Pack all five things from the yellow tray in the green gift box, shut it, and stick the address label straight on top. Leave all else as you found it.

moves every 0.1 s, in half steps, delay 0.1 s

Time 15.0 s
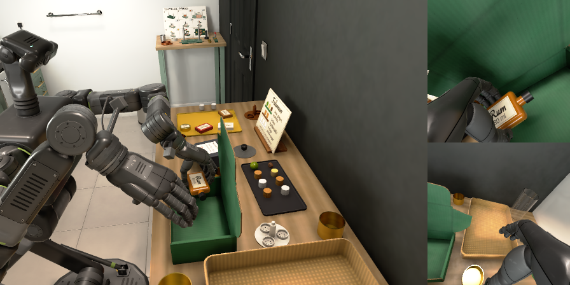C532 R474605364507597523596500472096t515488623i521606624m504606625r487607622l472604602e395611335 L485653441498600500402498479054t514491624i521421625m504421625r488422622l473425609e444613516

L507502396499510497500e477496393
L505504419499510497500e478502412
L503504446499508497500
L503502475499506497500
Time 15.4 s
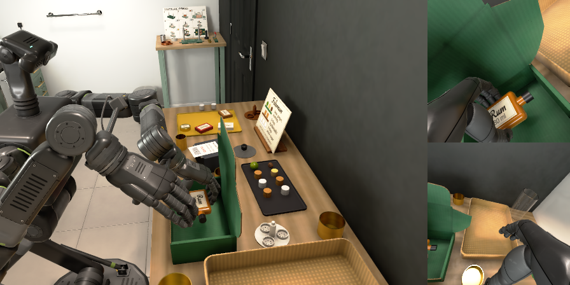C532 R474605364507597523596500472096t515488623i521606624m504606625r487607622l472604602e395611335 L487654421499600500401499486054t514491624i521421625m504421625r488422622l473425609e439611496

L500498494
hold
hold
hold
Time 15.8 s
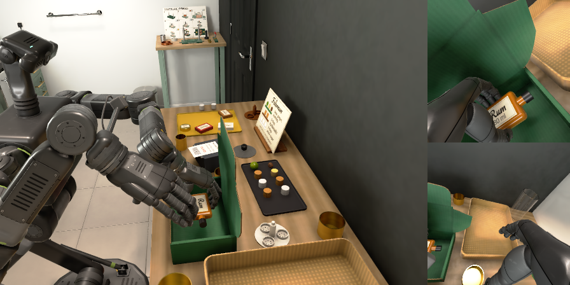C532 R474605365507597523596500472096t515488623i521606624m504606625r487607622l472604602e395611335 L487655419500600500401500488054t514491624i521421625m504421625r488422622l473425609e438611493

hold
hold
L496496505
hold
hold
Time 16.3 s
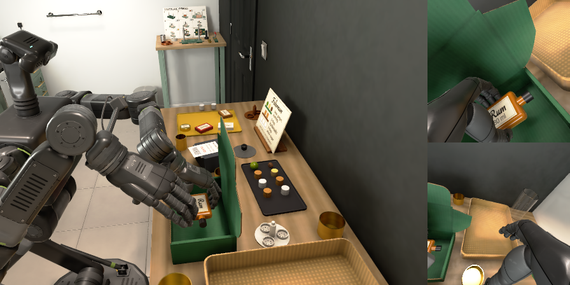C532 R474605364507597523596500472096t515488623i521606624m504606625r487607622l472604602e395611335 L487655419500600499401500488054t514491624i521421625m504421625r488422622l473425609e438611493

hold
L501518503
L503540503503498499500
L503560503
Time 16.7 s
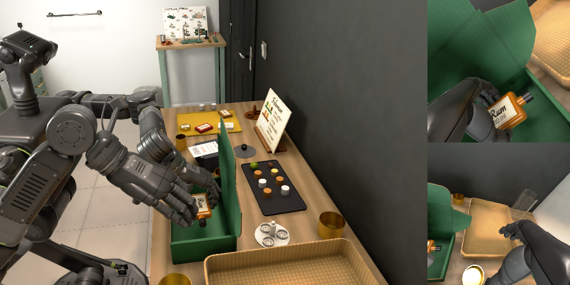C532 R474605364507597523596500472096t515488623i521606624m504606625r487607622l472604602e395611335 L487656419500600499401500488054t514491624i521421625m504421625r488422622l473425609e439612493

L499562502
L497566503
L497564503
L499552504e498526493
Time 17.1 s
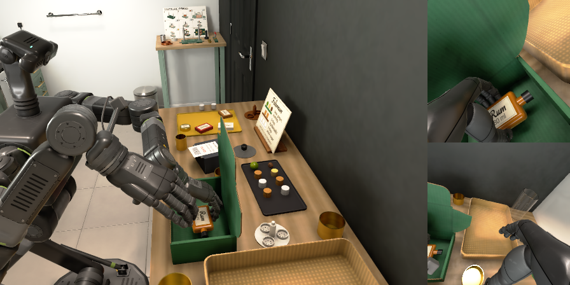C532 R474605364507597523596500472096t515488623i521606624m504606625r487607622l472604602e395611335 L488669419500600501401500487054t514491624i521421625m504421625r488422622l473425609e439619493

L497536501e497516497
L497518501e498508495
hold
Lt501475497r500504499
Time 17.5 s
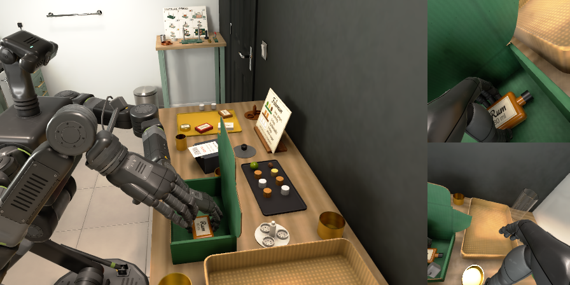C532 R474605364507597523596500472096t515488623i521606624m504606625r487607622l472604602e395612335 L488678419500600501401500487054t514490624i521421625m504421625r488422622l473425609e439624492

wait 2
Lt500487499i500506499m500504499r500502500
L499496504t499500500i500500501m500500501r500500501
Lt500501500i500499500m500499500r500499500l500499500
L499494504t500501500i500499500m500498500r500498500l500498500
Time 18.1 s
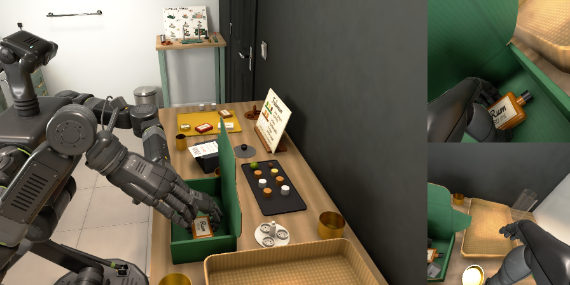C532 R474605364507597523596500472096t515488623i521606624m504606625r487607622l472604602e395611335 L488678419500600501401500487056t514491624i521420625m504421625r487421622l473425609e439624493

L497494503t500501500i500498500m500498500r500497500l500497500
L497490503t500502500i500497500m500497500r500497500l500496500
L496482505t500507500i500491500m500491500r500490500l500488500
L496472511498498499500t500505500i500491500m500491500r500490500l500487499
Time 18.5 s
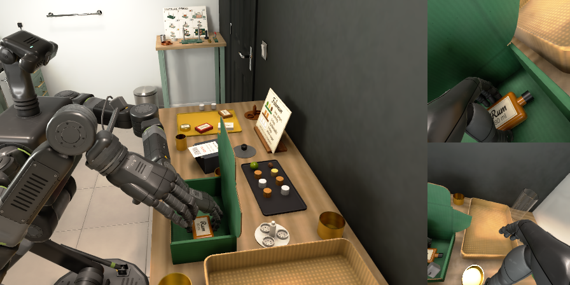C532 R474605364507597523596500472096t515488623i521606624m504606625r487607622l472604602e395611335 L488677419500600501401500487060t514494624i521418625m504418626r487418622l473422609e439623493

L492460533499496497500
L488450560498492495500l500495498
L484444582498490495500t501500500e520466578
L481442595498488495500e516464587
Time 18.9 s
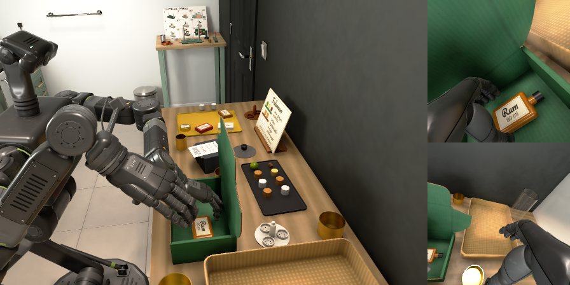C532 R474605364507597523596500472096t515488623i521606624m504606625r487607622l472604602e395611335 L487670425502600500401502484074t514498624i521409626m504409626r487409622l473410609e441620500

L481444602498488495500t500499500e511464590
L480446604500488494500
L482452604500488494500
L483454607500488496500
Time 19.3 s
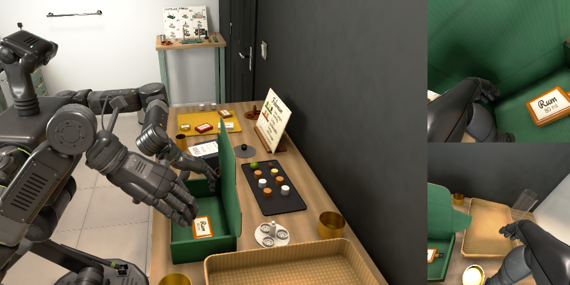C532 R474605365507597523596500472096t515488623i521606624m504606625r487607622l472604602e395611335 L484659444507600498403506476074t515498624i521409626m504409626r487409622l473410609e444613518

L486460610501488496500
L487466613501486496500e484480588
L491474614501484496500e479484590
L491480614501484498500e474486586
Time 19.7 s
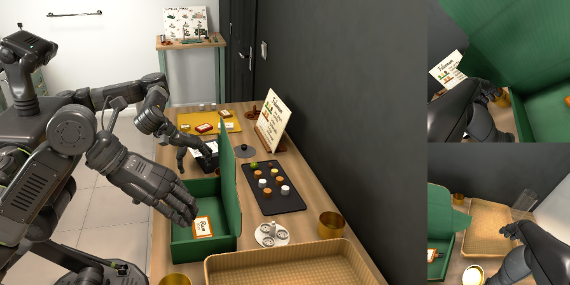C532 R474605364507597523596500472096t515488623i521606624m504606625r487607622l472604602e395612335 L481651466511599499406510468074t515498624i521409626m504409626r487409622l473410609e442609537

L493488615503482499500e466472583
L493492615503482499500e461472579
L495498616502480501500e460488577
L493506615503480503500
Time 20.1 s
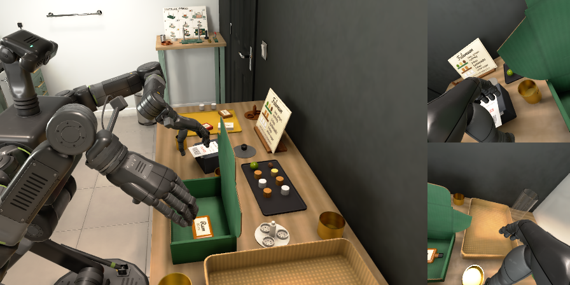C532 R474605364507597523596500472096t515488623i521606624m504606625r487607622l472604602e395611335 L480649489513599501411512457074t515498624i521409626m504409626r487409622l473410609e435605555

L493508615503480503500
L490510616501480503500
L488512615501478503500e448512568
L485514614501478503500e442508568
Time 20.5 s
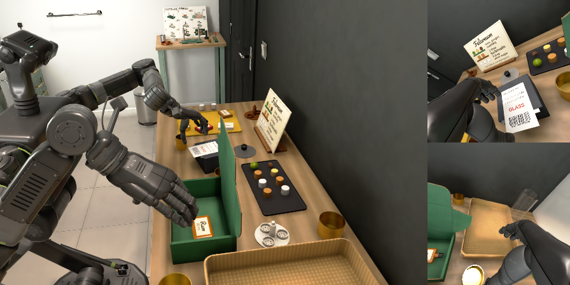C532 R474605364507597523596500472096t515488623i521606624m504606625r487607622l472604602e395612335 L479650512510599504417511445074t515498624i521409626m504409626r487409622l473410609e426607571

L483516611500478504500
L481516613499478504500
L478518614499478504500
L474516614499478504500
